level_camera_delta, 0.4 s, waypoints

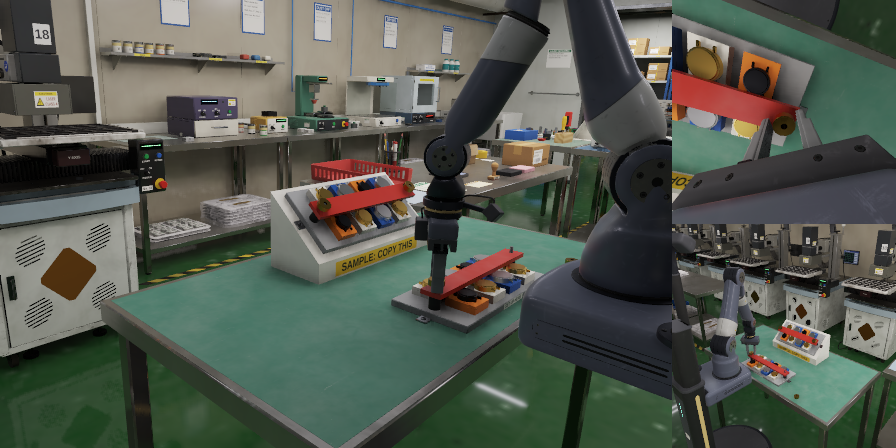R 188 338 860, 0 100 0, -14 0 -99, 36. Base. Camera 404, 1 27 96, 100 -3 0

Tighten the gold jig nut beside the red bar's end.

R500499500500456500500 B500500500
